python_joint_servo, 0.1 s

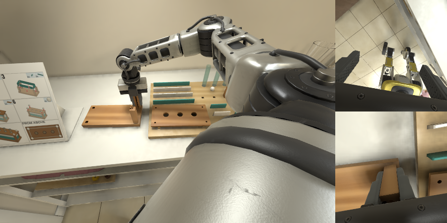R joints 87 51 -105 86 -91 72 77, 489 -303 903, 0 -1 -100, -67 -74 0, 22. L joints 144 40 -112 101 132 -98 56, 365 171 1254, 0 0 -100, 0 -100 0, 110. Torso joints 463. Base. Head -49 48. Camera 91 -60 1334, 44 -51 -74, -76 -65 0
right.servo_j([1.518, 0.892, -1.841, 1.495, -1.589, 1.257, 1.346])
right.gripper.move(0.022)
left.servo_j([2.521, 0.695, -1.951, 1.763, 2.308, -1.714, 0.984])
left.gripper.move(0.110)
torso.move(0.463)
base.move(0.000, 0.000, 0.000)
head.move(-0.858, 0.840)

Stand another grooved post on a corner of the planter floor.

right.servo_j([1.524, 0.914, -1.850, 1.618, -1.624, 1.256, 1.433])
right.gripper.move(0.000)
left.servo_j([2.522, 0.695, -1.950, 1.763, 2.309, -1.715, 0.984])
